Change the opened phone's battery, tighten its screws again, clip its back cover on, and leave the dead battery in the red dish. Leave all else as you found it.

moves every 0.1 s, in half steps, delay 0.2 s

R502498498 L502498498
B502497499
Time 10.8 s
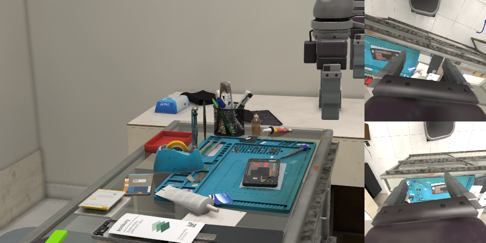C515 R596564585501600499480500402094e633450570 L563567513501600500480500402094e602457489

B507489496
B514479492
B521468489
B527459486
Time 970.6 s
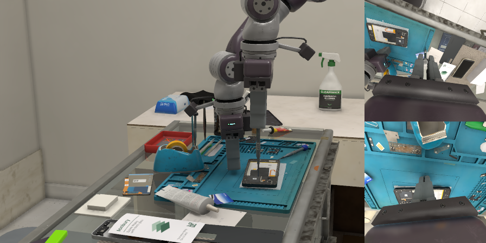C515 R526615578506600500503500600002e572513596 L534578532499600501480500402014e567459532

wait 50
R504476502500502500500
R506458501500512502500
R516460498502542504500
R529476495505574507500
R535488494505594509500
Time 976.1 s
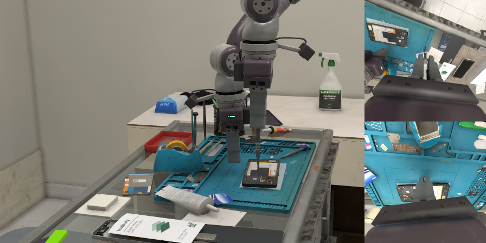C515 R527610578505600500516500599002e573506596 L534578532499600501480500402014e567459532

R533494493503598510500
R533498493501598510500
R533500495499598510500
R535500496499598510500
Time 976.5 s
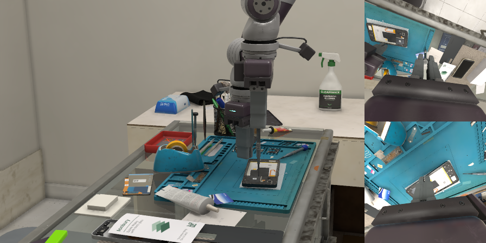C515 R533608576498600502575500566002e576498593 L534578532499600501480501402014e567459532

R535498494497596510500
R535498494495598512500
R535498494493598511500
R535498496491598511500
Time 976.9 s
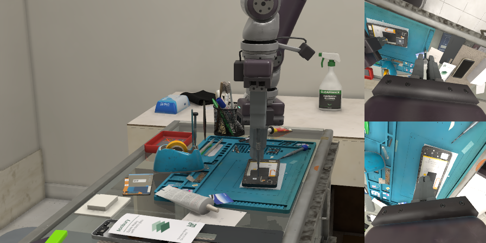C515 R540608575492600504600508501002e580494590 L534578532499600501480500402014e567459532

R535500494491596513500
R535500494489598513500
R535498494487598513500
R535498496484596514500
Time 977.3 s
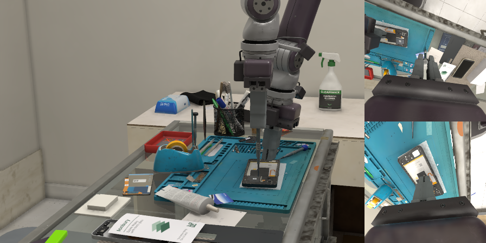C515 R546609573485599506576515436002e585491587 L534578532499600501480500402014e567459532

R535498494484596514500
R535498494482596514500
R533498495480594514500
R526502497482576514500
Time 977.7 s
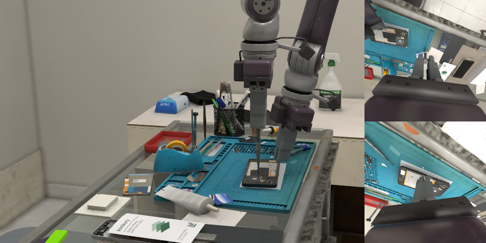C515 R553609572479597508515511402002e593491586 L534578532499600501480501402014e567459532

R520506498487558513500
R514512499493538511500
R508516499497518510500
R504520500499508508500
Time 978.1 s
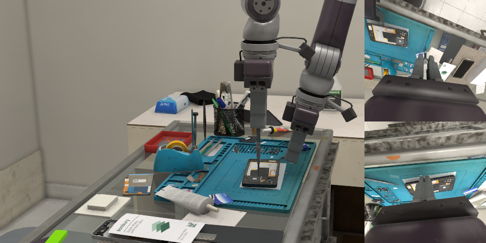C515 R557610571473596509471501404002e600495587 L534578532499600501480500402014e567459532

R502518502501502508500
R502510502
hold
hold
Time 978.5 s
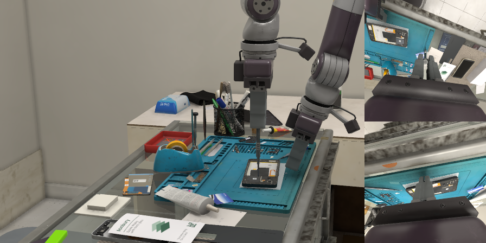C515 R557614571468594511468500405002e602499587 L534578532499600501480500402014e567459532

hold
hold
R502500500500502502500
hold
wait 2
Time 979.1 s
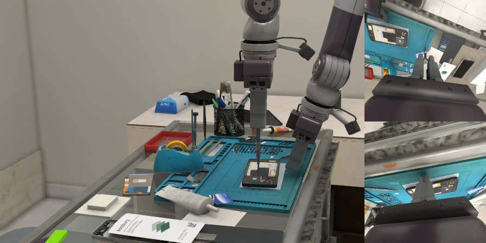C515 R557614571468594511467500405002e603500587 L534578532499600501480500402014e567459532

R504502504
R505508507500502500500
R506508505
R506506503
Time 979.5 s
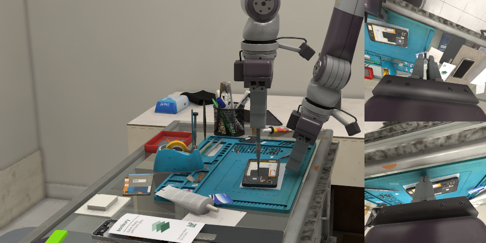C515 R557615572468594511467500406002e603501587 L534578532499600501480500402014e567459532

R506504501
R504504500
hold
R504500500
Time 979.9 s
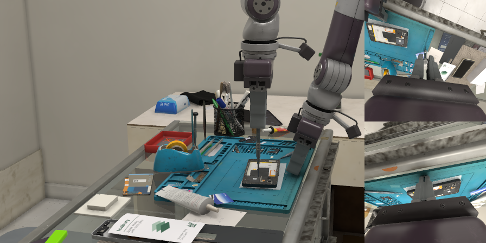C515 R558616572468594512467500406002e603502586 L534578532499600501480500402014e567459532

hold
R504498500
hold
hold
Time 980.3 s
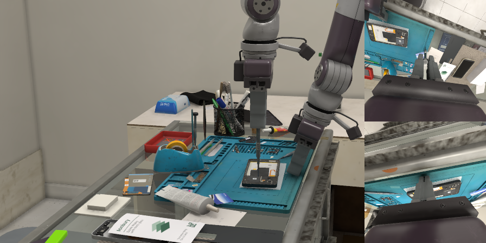C515 R558616571468594511467500406002e603502586 L534578532499600501480500402014e567459532

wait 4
R504498500
hold
R504496502
R504496502
hold
R504498500
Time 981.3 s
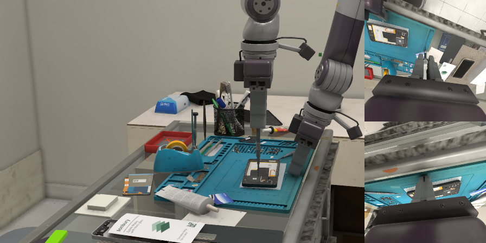C515 R558616571468594511467500406002e603502587 L534578532499600501480500402014e567459532

hold
R504498500
hold
hold
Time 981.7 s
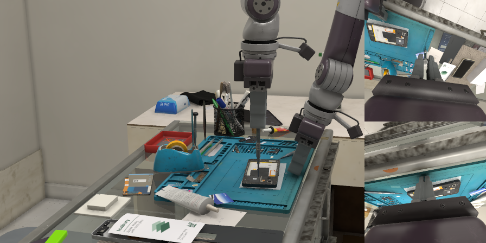C515 R558616571468594511467500406002e603501586 L534578532499600501480500402014e567459532

hold
hold
hold
hold
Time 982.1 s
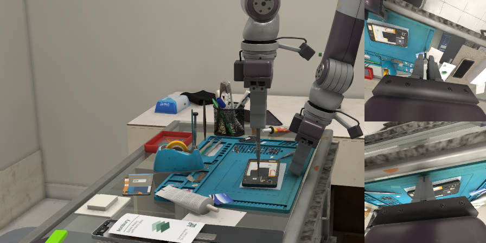C515 R559616571468594511467500406002e603501586 L534578532499600501480500402014e567459532

hold
hold
hold
R504498500
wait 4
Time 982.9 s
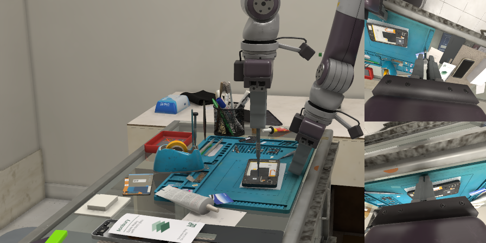C515 R559616571468594511467500406002e604501586 L534578532499600501480500402014e567459532

hold
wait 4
R504496502
hold
hold
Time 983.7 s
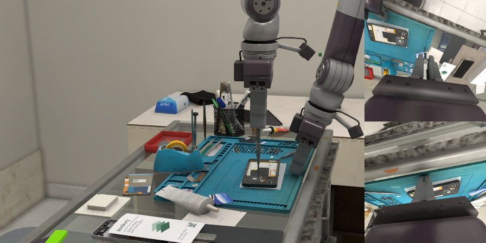C515 R559616571468594511467500406002e604501586 L534578532499600501480500402014e567459532

R502498500
hold
hold
hold
hold
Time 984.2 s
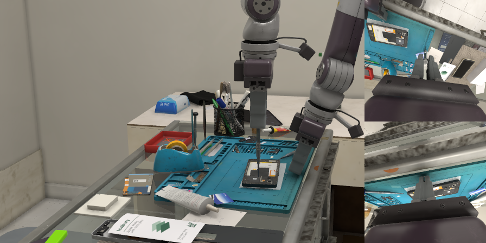C515 R559616571468594511467500406002e604501586 L534578532499600501480500402014e567459532

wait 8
R504498500
hold
hold
R504498502
hold
hold
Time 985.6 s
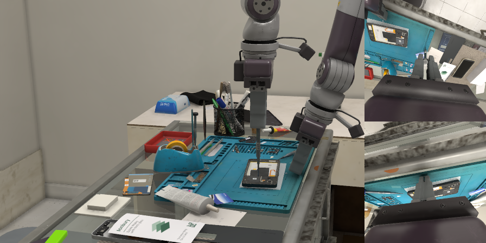C515 R559616571468594511467500406002e604501586 L534578532499600501480500402014e567459532

hold
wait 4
R500496502
R496486504
R486478503500498500500
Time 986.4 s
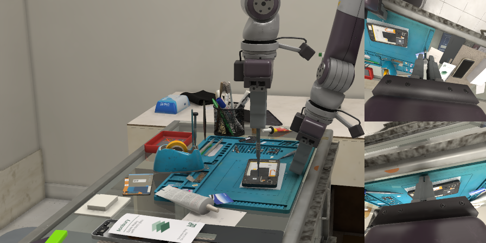C515 R559615571468594511467500406002e604501586 L534578532499600501480500402014e567459532

R463474490500492500500
R444476476500486498500
R439484465498484498500
R447494466498486498500
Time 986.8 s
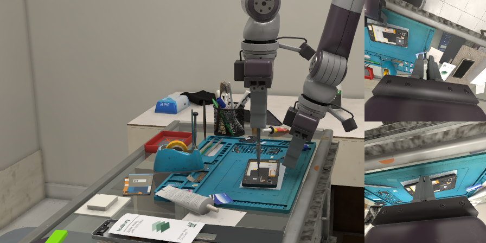C515 R552611569468594510472500404002e599498586 L534578532499600501480500402014e567459532

R468504479500490500500
R489510491e487512493
R500508498e493506493 Le498498500
hold
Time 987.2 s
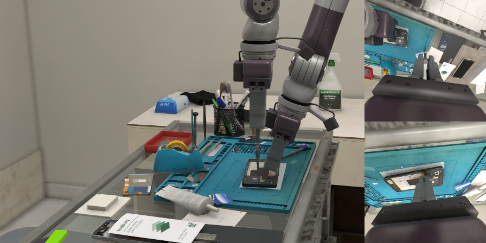C515 R544612564469595507479501402002e594500583 L534578532499600501480501402014e567459532

hold
hold
hold
hold
hold
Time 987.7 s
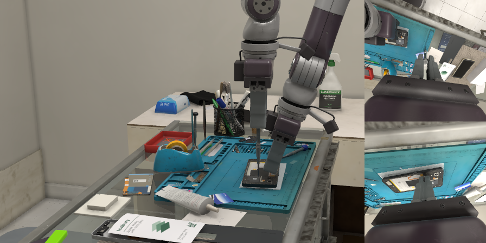C515 R544612564468595507479500402002e593500583 L534578532499600501480500402014e567459532

R502498500500498504500
R502498498501498508500
R502500498501500508500
R502502500
hold
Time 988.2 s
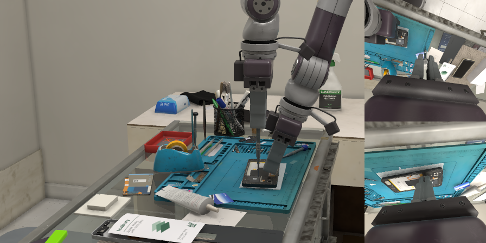C515 R543612564465593507479500402002e595501583 L534578532499600501480500402014e567459532

R502500502
R502500502
R504500502
R504500500
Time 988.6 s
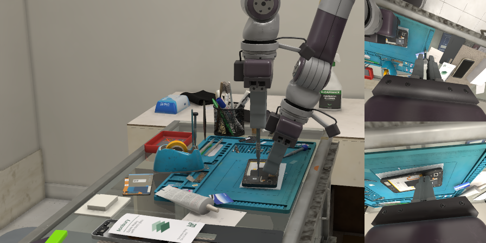C515 R543613564464593507479500402002e595502583 L534578532499600501480500402014e567459532

hold
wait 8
R504500502
hold
hold
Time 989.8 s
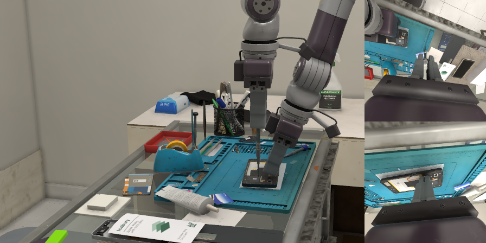C515 R543613564464593507479500402002e595502583 L534578532499600501480500402014e567459532

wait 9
R502500502
hold
hold
hold
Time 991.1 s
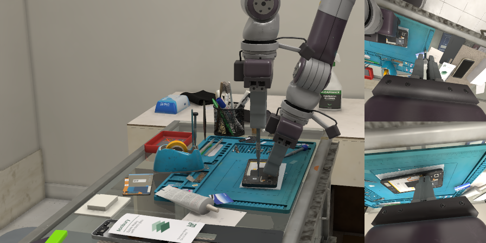C515 R543614564464593507479500402002e595503583 L534578532499600501480500402014e567459532

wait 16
R504498500
L504496500
hold
R502496502
hold
L502498502
hold
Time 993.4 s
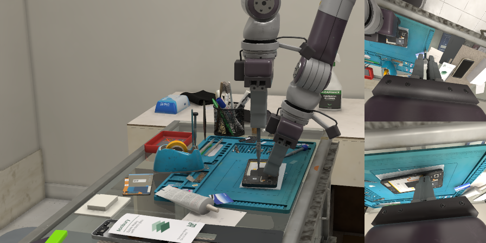C515 R544613564464593507479500402002e595502583 L534577532499600501480500402014e567458532

hold
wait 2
R504500500
hold
hold
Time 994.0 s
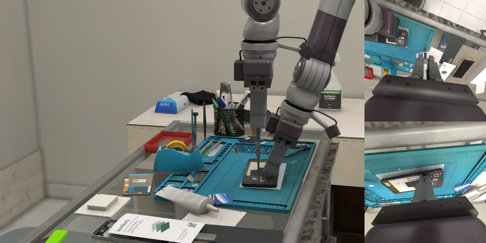C515 R544613564464593507479500402002e595502583 L534577532499600501480500402014e567458532

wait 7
R502496502
hold
R502496502
R502496500
hold
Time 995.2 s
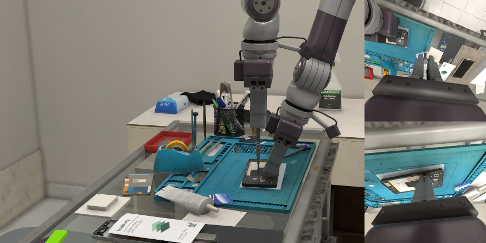C515 R544613564464593507479500402002e595502583 L534577532499600501480500402014e567458532

hold
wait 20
R502500502
hold
hold
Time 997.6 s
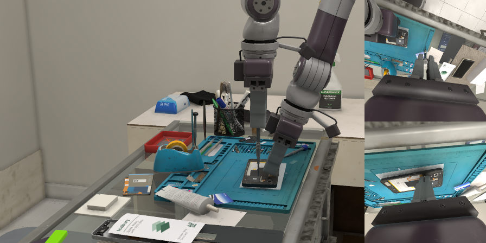C515 R543613564464593507479500402002e595502583 L534577532499600501480500402014e567458532

hold
R504498500
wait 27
R502500502
hold
hold
R504498500
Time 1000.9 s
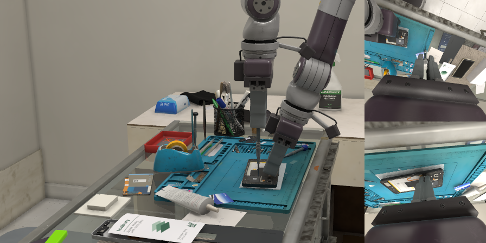C515 R543613564464593507479500402002e595503583 L534577532499600501480500402014e567458532

hold
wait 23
R502498502500498500500
hold
hold
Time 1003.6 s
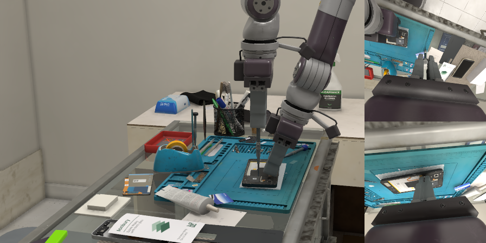C515 R543613564464593507480500402002e595503583 L534577532499600501480500402014e567458532

R504498500500502500500
hold
hold
R502498502
hold
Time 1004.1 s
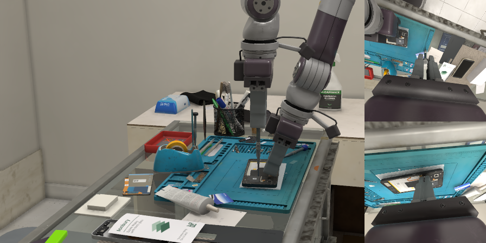C515 R543613564465593508479500402002e595502583 L534577532499600501480500402014e567458532

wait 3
R504498500500498500500
hold
hold
R502498502500502500500
hold
hold
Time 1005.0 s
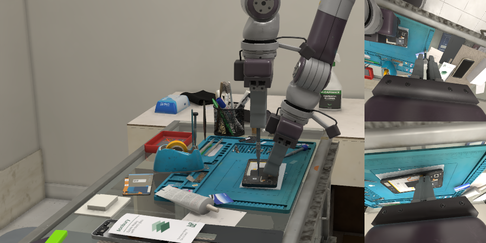C515 R544613564465593507480500402002e595502583 L534577532499600501480500402014e567458532

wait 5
R502500500500498500500
hold
hold
R504498500500502502500
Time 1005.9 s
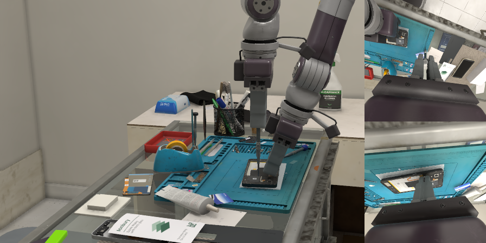C515 R543614564465593507480500402002e595503583 L534577532499600501480500402014e567458532

hold
hold
R502498502
hold
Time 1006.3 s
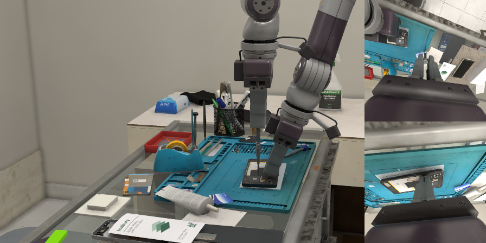C515 R544614564464593508479500402002e596503583 L534577532499600501480500402014e567458532

hold
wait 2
R504498502500498500500
hold
hold
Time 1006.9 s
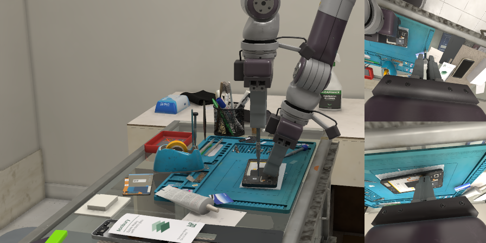C515 R544614564464593508479500402002e595503583 L534577532499600501480500402014e567458532

R502498500500502500500
hold
hold
hold
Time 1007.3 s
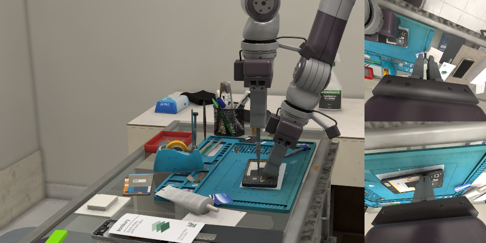C515 R543614564465593508479500402002e595503583 L534577532499600501480500402014e567458532

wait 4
R502498502500498500500
hold
hold
hold
R504498500500502500500
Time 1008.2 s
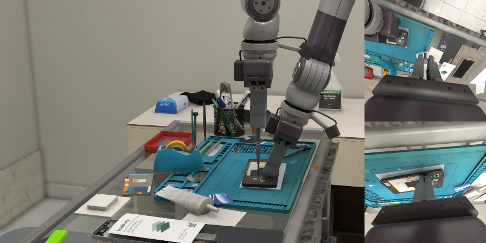C515 R543614564465593508480500402002e595503583 L534577532499600501480500402014e567458532

hold
hold
R502498502
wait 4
R502496500
R502494500
R504492500
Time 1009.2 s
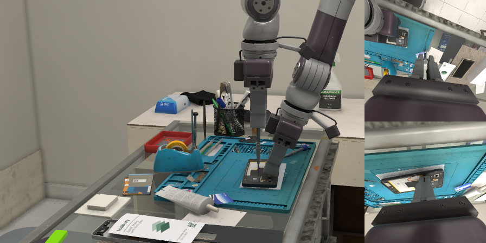C515 R543613564465593508479500402002e595503583 L534577532499600501480500402014e567458532

R504492502
R502494502
hold
hold
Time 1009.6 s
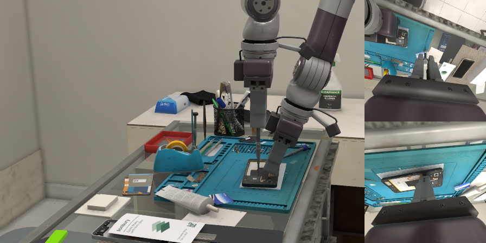C515 R544612564465593508479500402002e595502583 L534577532499600501480500402014e567458532

hold
R502500500
hold
R504502500
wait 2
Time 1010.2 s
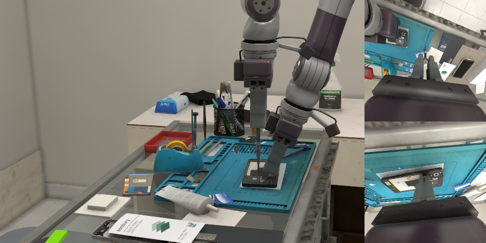C515 R543613564465593508479500402002e595502583 L534577532499600501480500402014e567458532

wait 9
R502498502
hold
hold
R504498502
hold
hold
R502500502
hold
hold
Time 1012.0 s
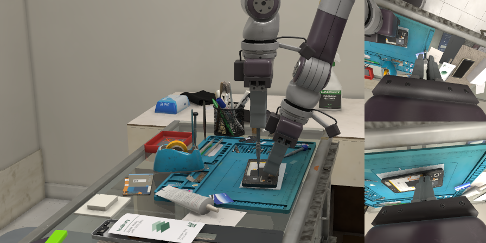C515 R544613564465593508479500402002e595502583 L534577532499600501480500402014e567458532

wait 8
R504500500
hold
hold
R502500502
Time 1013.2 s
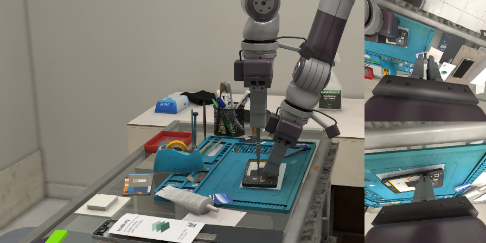C515 R544613564465593508479500402002e595503583 L534577532499600501480500402014e567458532

hold
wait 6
R502494500
R504490500
R504488500
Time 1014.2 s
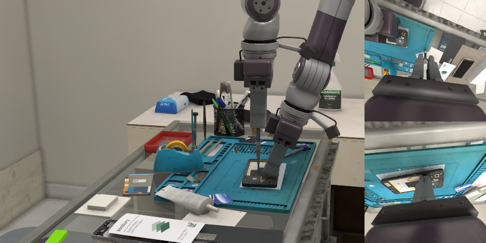C515 R543614564465593508479500402002e595503583 L534577532499600501480500402014e567458532

R502486502
R502484502
R502486502
hold
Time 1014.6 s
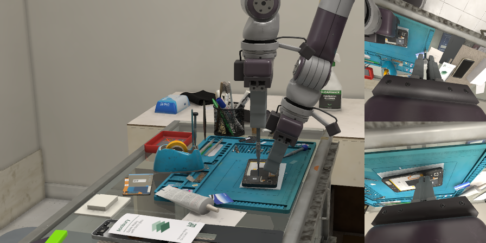C515 R543611564465593508479500402002e596500583 L534577532499600501480500402014e567458532

R502496500
hold
hold
hold
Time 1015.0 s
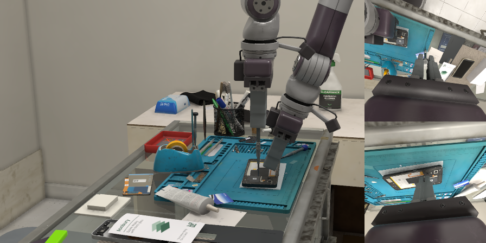C515 R543610564465593508479500402002e596500583 L534577532499600501480500402014e567458532

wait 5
R504502502
R504506502
hold
hold
R502498500
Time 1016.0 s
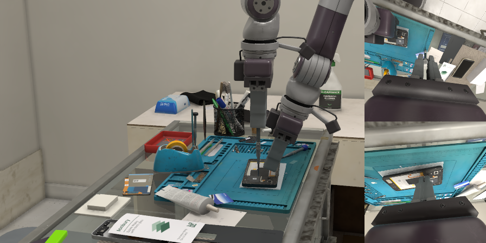C515 R544611564465593508479500402002e596500583 L534577532499600501480500402014e567458532

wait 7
R504502502
R504504502
R502504502
hold
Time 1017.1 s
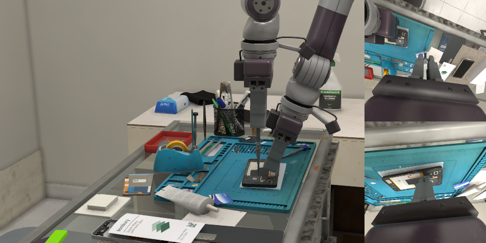C515 R544612564465593508479500402002e596501583 L534577532499600501480500402014e567458532

hold
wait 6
R504500500
R504502500
R502504500
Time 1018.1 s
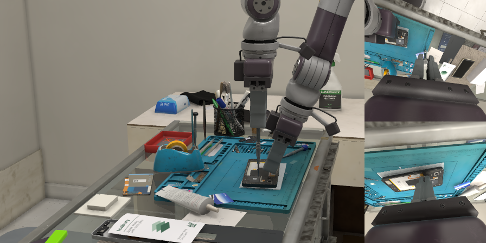C515 R543612564465593508479500402002e595501583 L534577532499600501480500402014e567458532

R502502502
hold
hold
hold
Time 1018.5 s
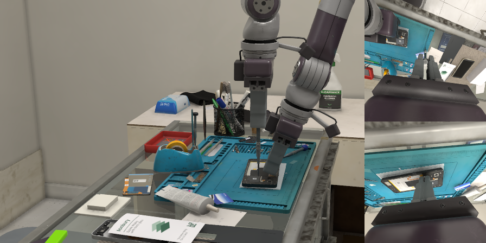C515 R543613564465593508479500402002e595502583 L534577532499600501480500402014e567458532

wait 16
R504500500
hold
hold
hold
R502498502
hold
hold
hold
hold
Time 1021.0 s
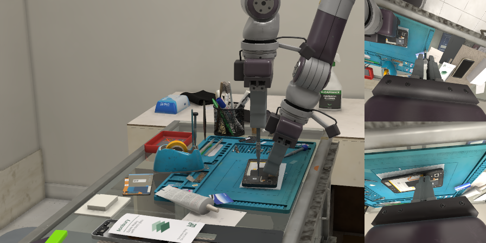C515 R543613564465593508479500402002e595502583 L534577532499600501480500402014e567458532

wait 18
R502498500
hold
R502494500
hold
R502494500
hold
R502500500
R504504500
